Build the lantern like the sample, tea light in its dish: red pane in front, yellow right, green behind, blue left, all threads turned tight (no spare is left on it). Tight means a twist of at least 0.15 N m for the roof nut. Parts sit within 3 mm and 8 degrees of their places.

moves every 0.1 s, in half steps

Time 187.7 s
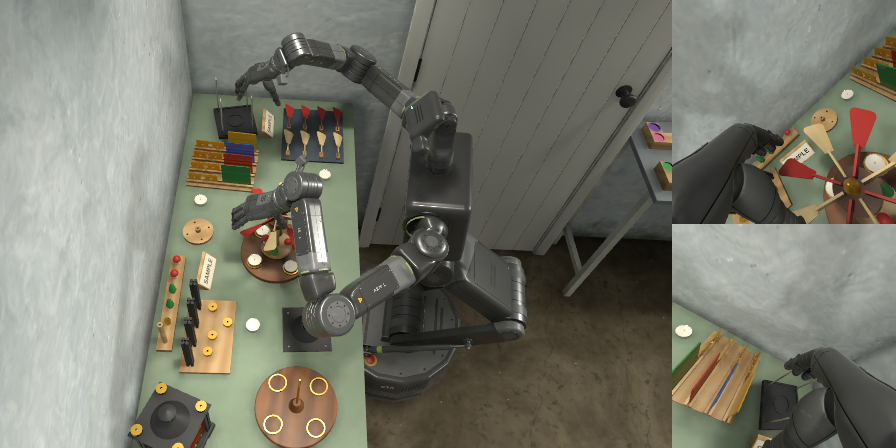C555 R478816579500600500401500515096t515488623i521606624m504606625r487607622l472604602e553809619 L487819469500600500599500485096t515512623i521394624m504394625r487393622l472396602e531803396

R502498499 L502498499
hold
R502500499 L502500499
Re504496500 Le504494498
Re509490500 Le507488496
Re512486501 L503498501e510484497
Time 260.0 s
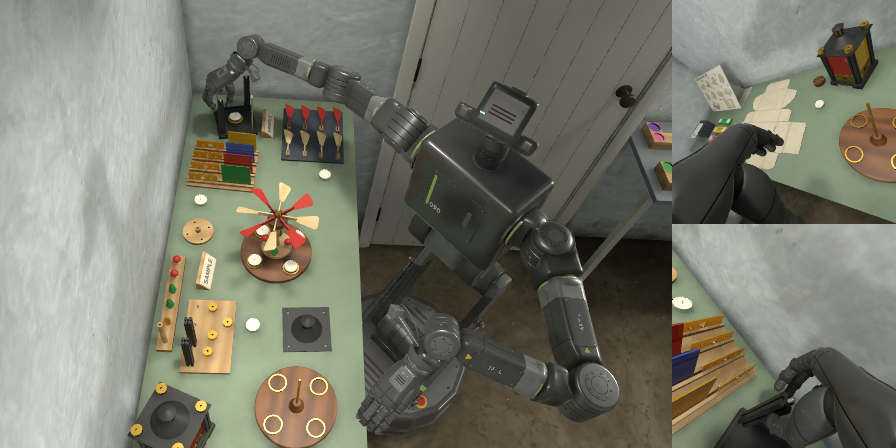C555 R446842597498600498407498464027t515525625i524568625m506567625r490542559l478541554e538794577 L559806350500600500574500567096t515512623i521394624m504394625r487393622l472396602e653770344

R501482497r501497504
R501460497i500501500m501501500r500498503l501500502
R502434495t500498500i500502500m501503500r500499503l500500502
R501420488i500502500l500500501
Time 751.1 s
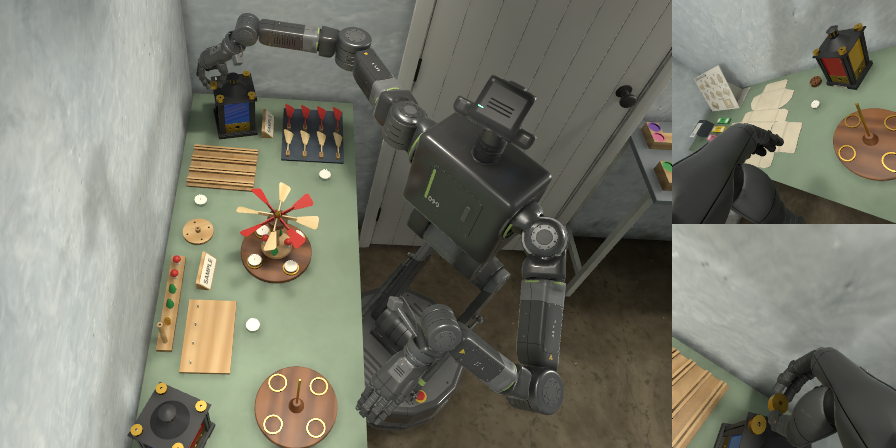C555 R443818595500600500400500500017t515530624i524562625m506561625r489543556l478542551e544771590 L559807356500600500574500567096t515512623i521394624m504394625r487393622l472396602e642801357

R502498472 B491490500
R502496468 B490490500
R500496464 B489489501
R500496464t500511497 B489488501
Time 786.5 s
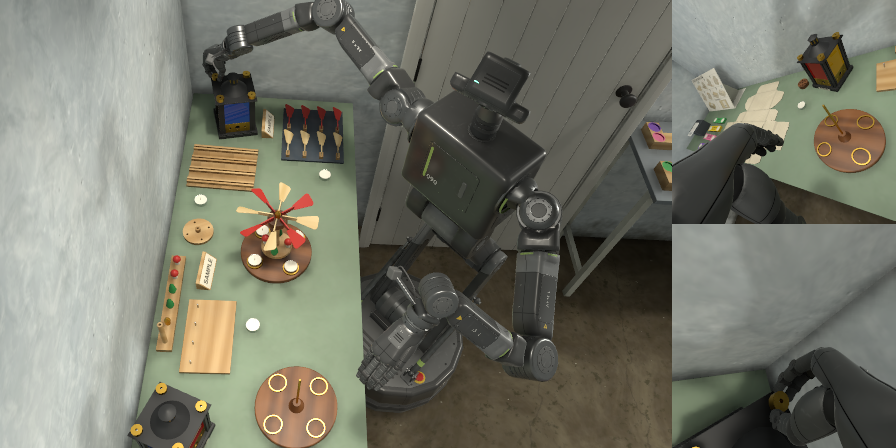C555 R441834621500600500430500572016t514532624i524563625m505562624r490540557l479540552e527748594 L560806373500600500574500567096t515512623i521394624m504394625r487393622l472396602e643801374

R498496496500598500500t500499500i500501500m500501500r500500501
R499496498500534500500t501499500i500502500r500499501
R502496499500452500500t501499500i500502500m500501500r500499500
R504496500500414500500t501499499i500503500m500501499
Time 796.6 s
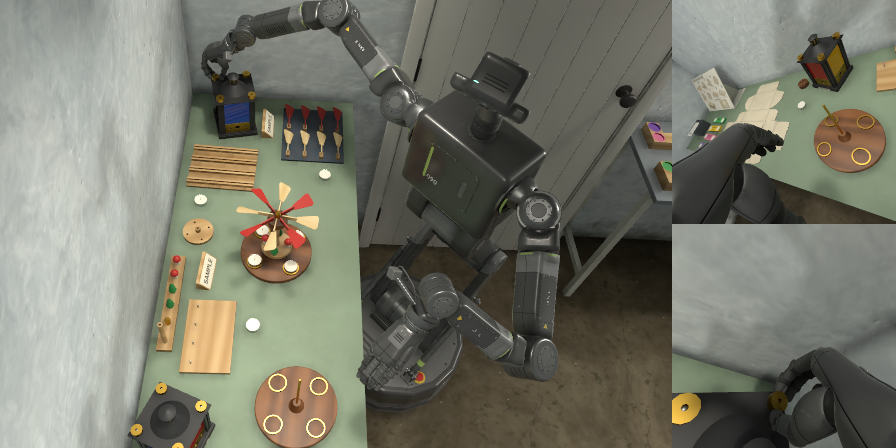C555 R441834622501600500406500535016t514531624i524564625m506561625r490540563l479539557e532750598 L560806373500600500574500567096t515512623i521394624m504394625r487393622l472396602e643801374

R499494494498564501500t504522492i498489496r500500497l501501498
R497494495498566501500t505525491i498487496m500488495l500500498
R497496495498570501500t504520493i498489497m500490496r500500498
R496496493501586502500t502508498i500496499m500496499r500501500l500499500
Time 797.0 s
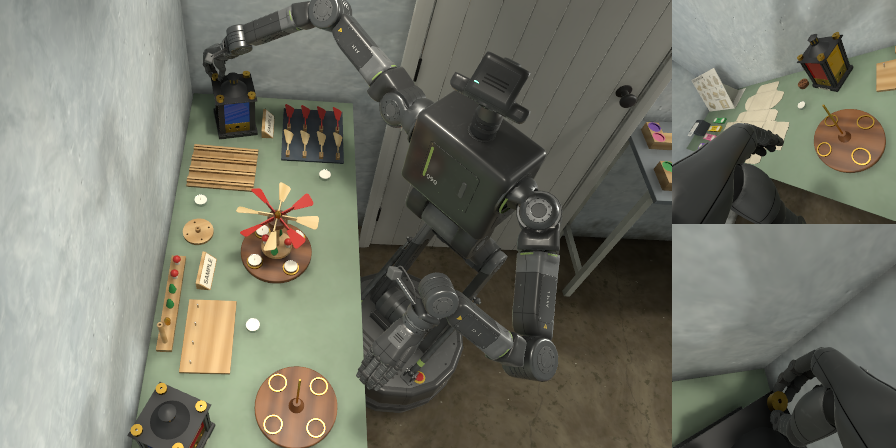C555 R441834622501600500431501572015t513532624i524563625m506561625r490540560l479540555e525745592 L560806373500600500574500567096t515512623i521394624m504394625r487393622l472396602e643801374

R496494493501596502500t501500500i500501500m500501500r500500501l500500501
R496496496500534500500t501499500i500502500m500501500
R498496496498454501500t502498500i500502500m500501499
R502494499498414501500t502498500i500503500m500501499
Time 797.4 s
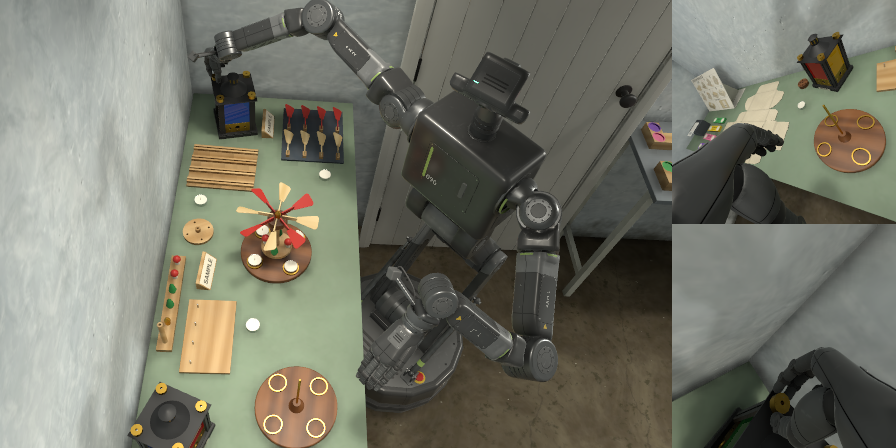C555 R440834621500600500448500586021t512529624i524565625m506564625r490540561l479539556e522748590 L559807372500600500574500567096t515512623i521394624m504394625r487393622l472396602e643801374

R504494500500418500500m500501499
R503496501500428500500
R503496501501436502500m500501500
R501496502501440502500
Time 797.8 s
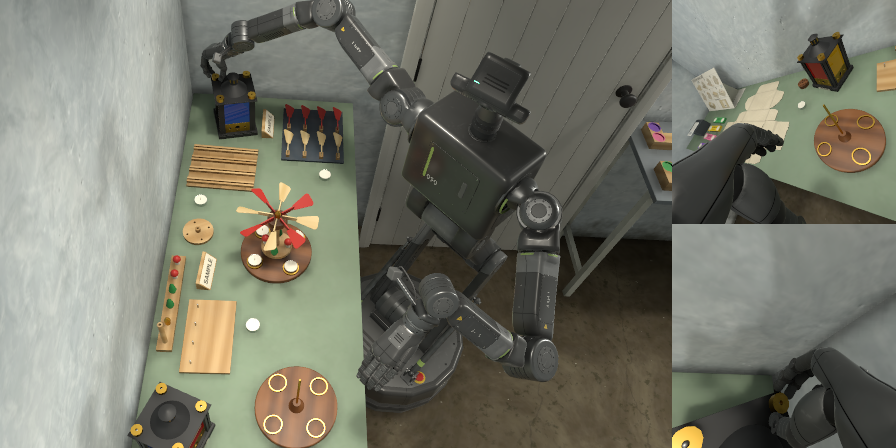C555 R440833621500600500412500548023t513528624i524567625m506565625r490540561l479539556e529747595 L560806372500600500574500567096t515512623i521394624m504394625r487393622l472396602e643801374

R502498499500442500500t500499500m500502500r500500501l501500501
R501498497500438500500r500500502l500500502
R501498497502436499500t501499500i500496500m500497500r500500505l500500504
R501498497502432499500
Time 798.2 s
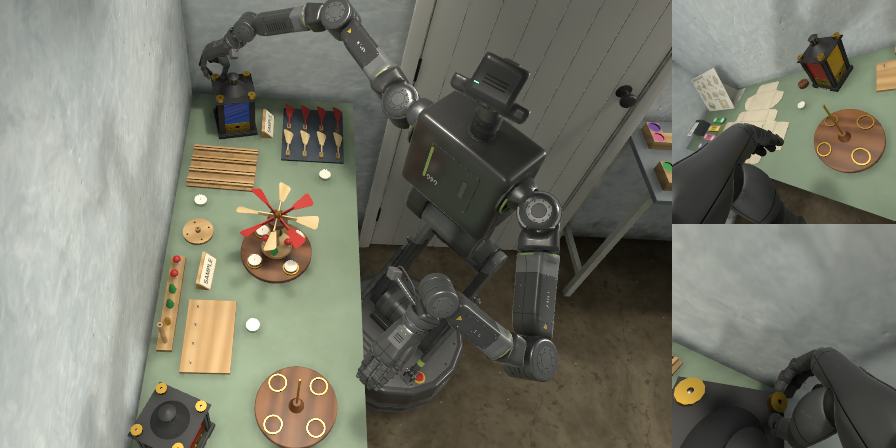C555 R440834622500600500400500509025t514527624i524566625m506566625r491540564l479539558e534757601 L560806373500600500574500567096t515512623i521394624m504394625r487393622l472396602e642801374

R500498496500448500500i500496500
R500496496500498500500t501502500i499499500m500501500
R501496497502544499500t502512498i499495499m500497499r500500498l500500498
R504494498503564501500t503523493i498490496m500492496r500500497
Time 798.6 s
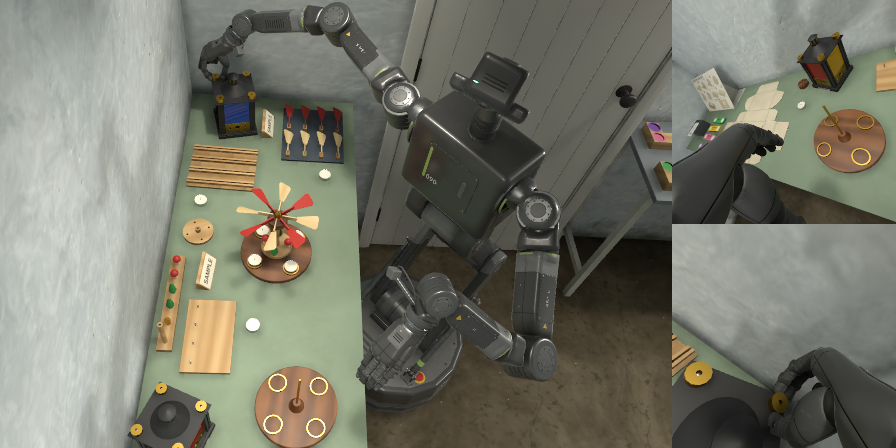C555 R440834622501600500400501502020t515529624i524564625m506564625r490540566l479539559e534759601 L560806373500600500574500567096t515512623i521394624m504394625r487393622l472396602e643801374

R502494495501564502500t504530488i498485494m500487494l501500497
R500494496499562503500i497484494r500500497
R497494495499562503500t504523491m500489496r500500497l501501498e461448462
R497494495498564501500t504521492i498486495m499490496l500500498
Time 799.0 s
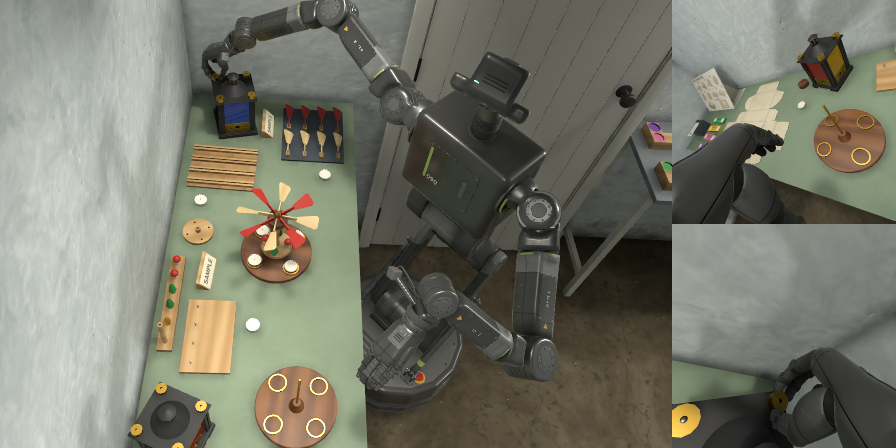C555 R441834622500600500408500538015t514533623i524563625m506561624r491540563l479539557e530747596 L560806373500600500574500567096t515512623i521394624m504394625r487393622l472396602e643801374

R497494495500566500500t504523491i498485495r500500497l500500498
R497494495500570500500t504520492i498488496m499491496l500500498
R498494496501584502500t502509498i499495499m500496499r500500499l500501500
R496494496499598503500t501500500i500501500m501500500r500500502l500500501
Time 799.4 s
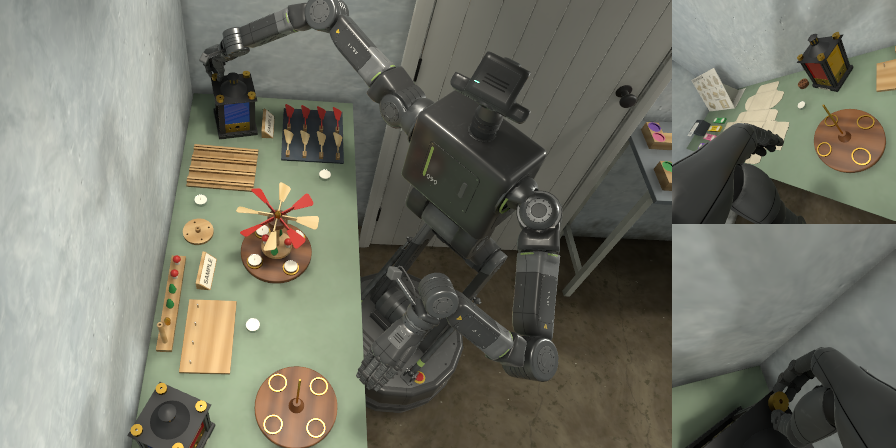C555 R440834621501600500441500581016t512532623i524563625m505561624r491540560l479540554e523745590 L560806373500600500574500567096t515512623i521394624m504394625r487393622l472396602e643801374

R498494496499548503500t501499500i500502500m501501500r500500502
R501496497498468501500t502499500i500503500m501502500
R502496499500420500500t503499500i500503500m500502499
R504496500500418500500t502498500i500503500m500502499
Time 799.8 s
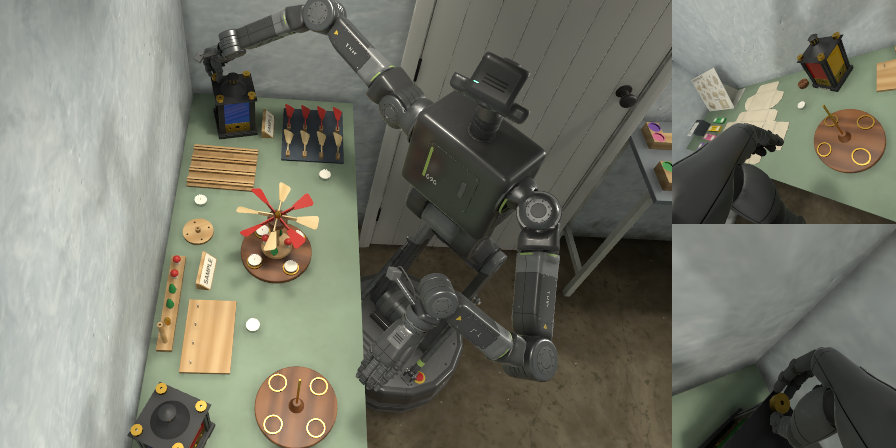C555 R440834621500600500438500579021t513529624i524566625m506565625r491540561l479540555e523745590 L560806372500600500574500567096t515512623i521394624m504394625r487393622l472396602e643801374

R503496501500426500500i500501500
R502496499500436500500m500501500
R502498499500440500500t500499500l500500501
R503498501500442500500t501499500r500500501
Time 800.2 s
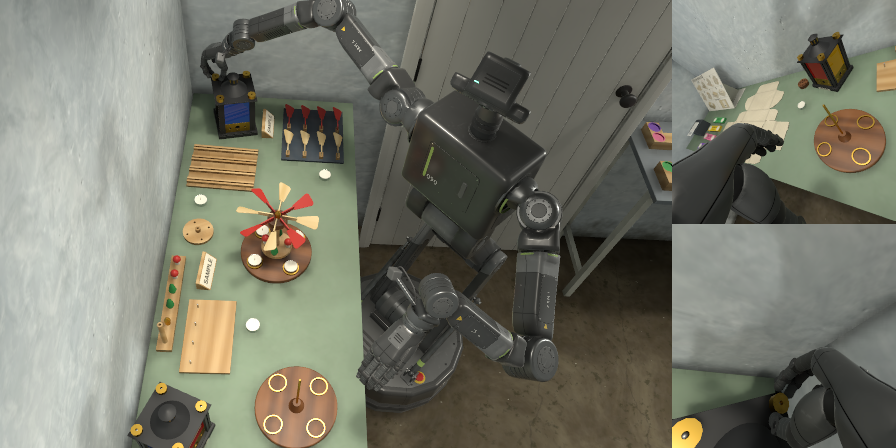C555 R440834621500600499409500542024t514527624i524567625m506566624r491540561l479540556e530748596 L560806372500600500574500567096t515512623i521394624m504394625r487393622l472396602e643801374

R503498501502440499500
R502498499502438499500t501500501i500499501m500500502r499500504l500499504
R500498496500434500500t501503501i500496501m500498502
R498496496500434500500i500495500m500497501
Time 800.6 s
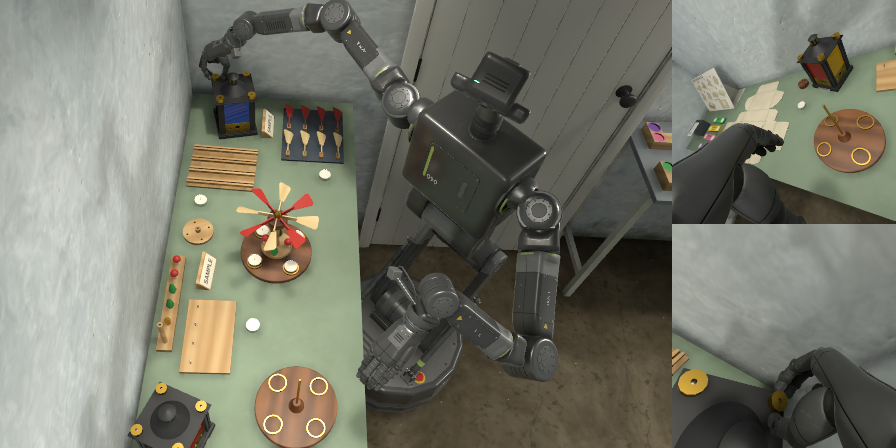C555 R441834622501600500400501507025t514527624i524567626m506567625r490540564l479539558e534759601 L560806373500600500574500567096t515512623i521394624m504394625r487393622l472396602e643801374

R497496495501452502500i500497499
R500494496t501506498i499495498m500497498l501500499
Rt501514495i499494498m500495497r500500497l501500497
Rt501511497m500496498
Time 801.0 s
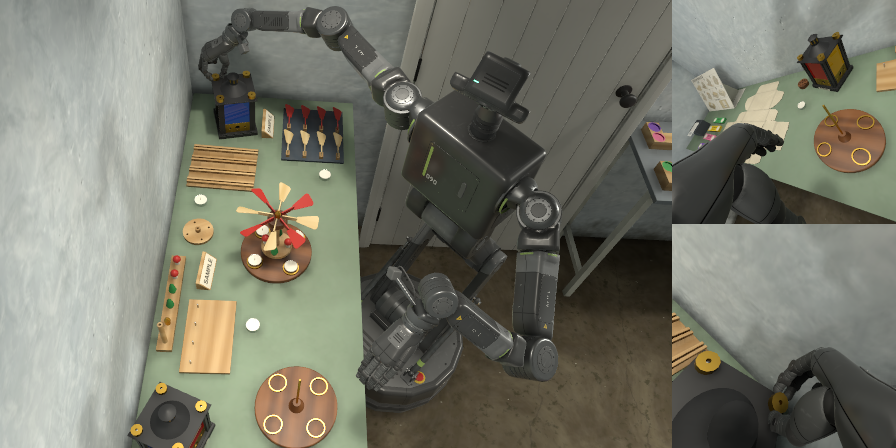C555 R440834622500600500402500480018t515530624i524563625m506563625r490540565l479539559e532764600 L560806373500600500574500567096t515512623i521394624m504394625r487393622l472396602e643801374

Rt501514496i499493498m500494498r500500497l501500497
R502496499500512500500t502519494i498490497m500492497r500500497l501501497
R502496499500538500500
R502496499500560500500i498490497m499492497r500500497l500500498
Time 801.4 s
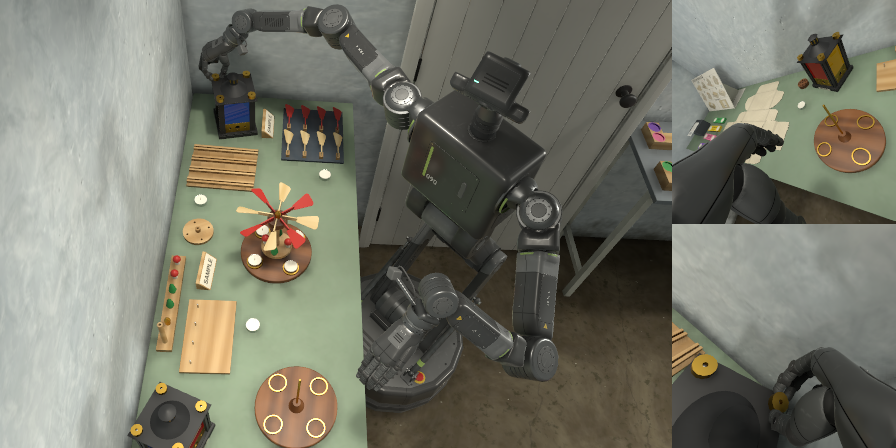C555 R440834622500600500400500491017t515531624i524562625m507563624r490540561l479540555e533761601 L560806373500600500574500567096t515512623i521394624m504394625r487393622l472396602e643801374

R501494497500564500500t501518494r500501497l500500498
R501494497500562500500t501516495l500500498
R501496497500560500500i499491497m500493497r500501498l500501498
R501496497501560502500t502515496m500494498r500501498
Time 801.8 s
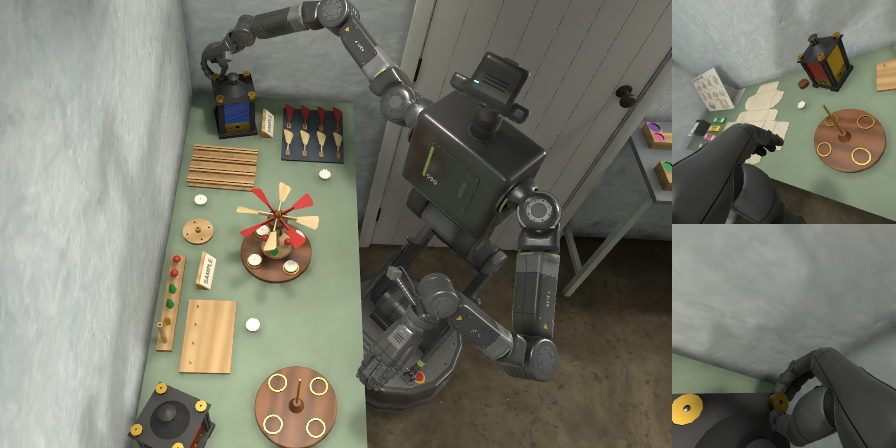C555 R440834621500600500406501533016t514531624i524562625m506562624r490540558l479540553e531750598 L560806373500600500574500567096t515512623i521394624m504394625r487393622l472396602e643801374

R501496497501562502500t502514496i499493498l500501499e458458456
R501496497500566500500t503513496r500501499l500501499
R501496497500568500500t503512497i499494498m500495498
R501496497500580500500t501505499i499497499m500498499
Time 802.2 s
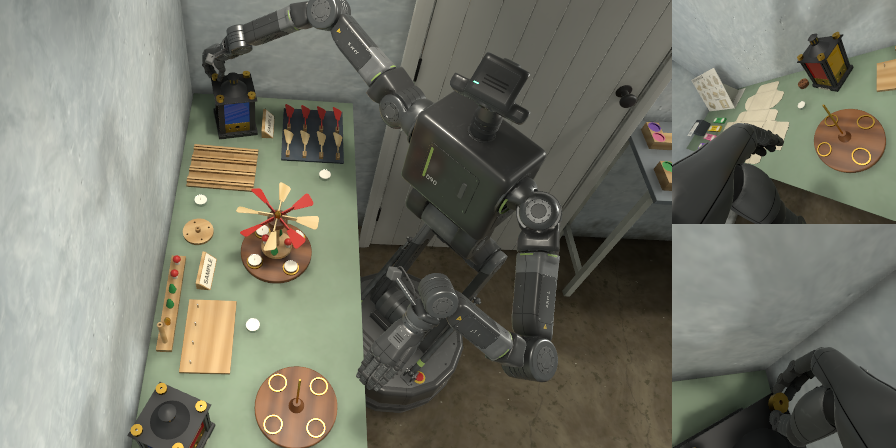C555 R440834621500600500429500570017t514531624i524562625m506563625r490541557l478541551e524744590 L560806372500600500574500567096t515512623i521394624m504394625r487393622l472396602e642801374

R498496496498596501500t500499500i500500499m500500499l500499501
R501496497498560501500i500501500m500501500r500499500
R504498498500482500500t501498500i500502500m500501500
R506496499500424500500t501498500i500503501m500501500
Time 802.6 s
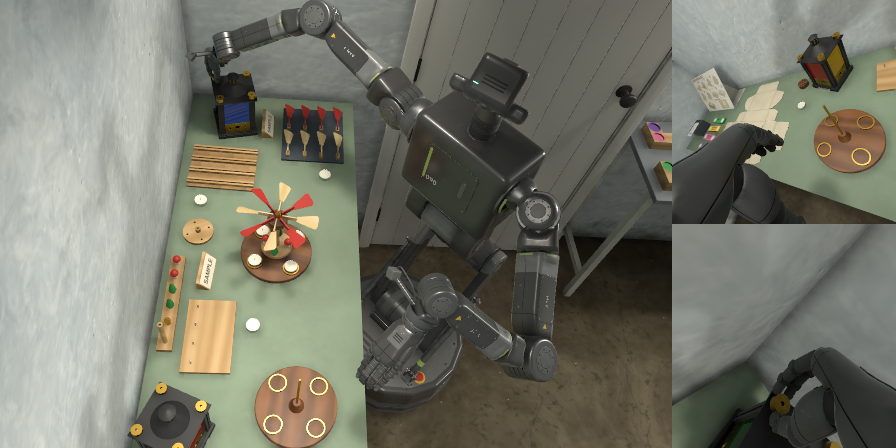C555 R440834621500600500454500589020t513529624i524562625m506565625r490541557l478540552e520747588 L559807372500600500574500567096t515512623i521394624m504394625r487393622l472396602e642801374

R506496499500416500500t501497500i500504500m500503500
R505498502500426500500
R503500501500434500500i500503500r500500502l501500501
R501500502500438500500l501499504
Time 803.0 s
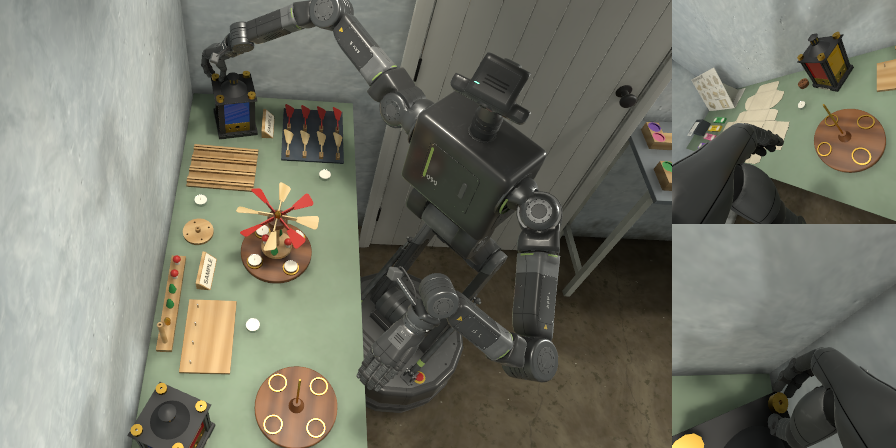C555 R440833621500600500415500553026t514526624i524566625m506568625r490540557l478540552e527745593 L560806372500600500574500567096t515512623i521394624m504394625r487393622l472396602e642801374

R500498500500440500500t501499500r500500505l501499503
R502498499502440499500i500501500
R503496496502440499500t501501500i499500500m501499500r500500507l500500505
R501496497500436500500t501505500i500496500m501495500l500500504
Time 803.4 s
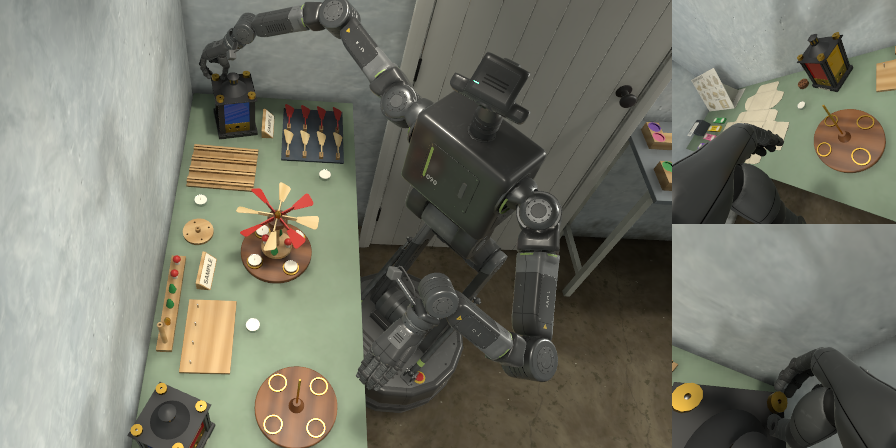C555 R440834622501600500401501515027t515525624i524568625m506568625r490540563l479539556e533755600 L560806373500600500574500567096t515512623i521394624m504394625r487393622l472396602e642801374

R501496497500432500500i500496500
R498496496501468502500t500504500i500496500m500495500
R500496496501520502500i499499500m500499500
R503496496500556500500t501514495i499494498m499494497r500500498l500500499
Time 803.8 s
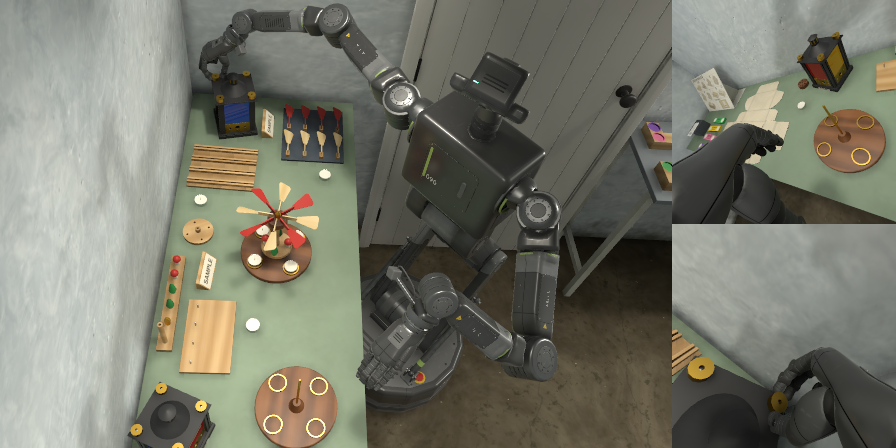C555 R440834622500600500400500495020t515529624i524564625m507563625r490540566l479539559e534760601 L560806373500600500574500567096t515512623i521394624m504394625r487393622l472396602e642801374

R502496495500562500500t503527490i498489496m499489495r500500497l501500497
R500496496501560502500i498487495m499488494
R497494495501560502500t504519494i498489497m500490496r500500497l501501497
R497494495500560500500t504520493r500500497l501500498
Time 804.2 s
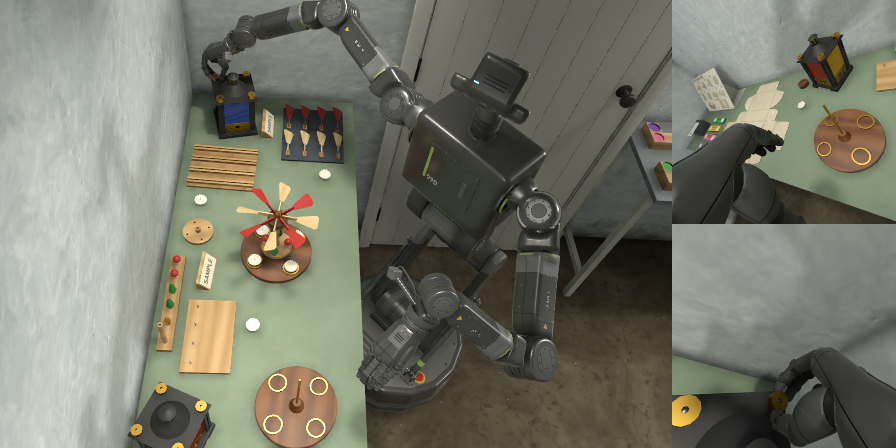C555 R441834622500600500407500536016t513532624i524563625m506561624r491540563l479539556e531749597 L560806373500600500574500567096t515512623i521394624m504394625r487393622l472396602e642801374

R497494495500562500500t505522492i498488496l500500498e455462455
R497496495499564503500t505523492m500490496r499500497l500500498
R497496495499568503500t504519494i499491497m500492497r500500498
R497496495500582500500t502507498i500497499m500497499r500501500l501500500
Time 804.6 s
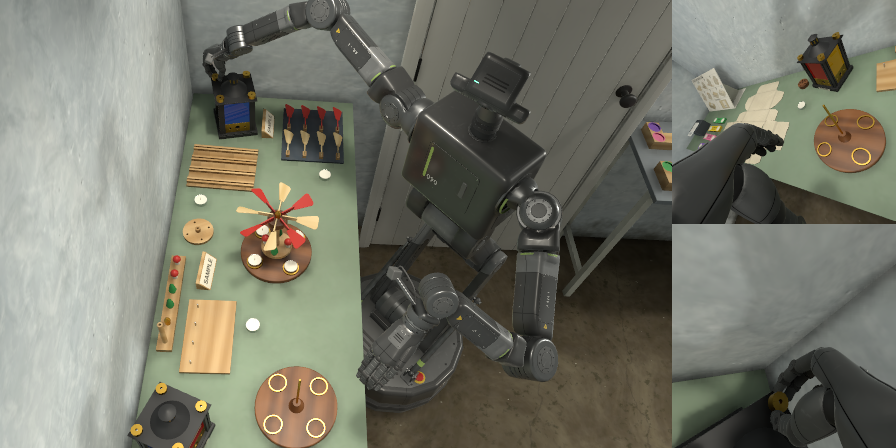C555 R441834621500600500431500572016t512531624i524563625m506562625r490540560l479540554e523743589 L560806373500600500574500567096t515512623i521394624m504394625r487393622l472396602e642801374

R496496496500596500500t501499500i500501500m500500499r500500502l501500501
R498496496500548500500t501498500i499502500m500501499
R502496499500470500500t501498500i499503500m500501499r500500501l500500501
R504494498500420500500t501498500i500503500m500501500
